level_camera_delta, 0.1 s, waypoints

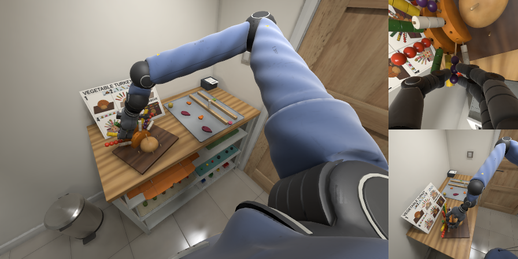R -357 499 508, -56 81 18, 26 38 -89, 9, tips 0 -15 176, 15 14 178, -15 18 179. Base. Camera 665, 0 69 72, 100 0 0

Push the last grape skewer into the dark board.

R500500500500500500491t500519492i500487495m500479491
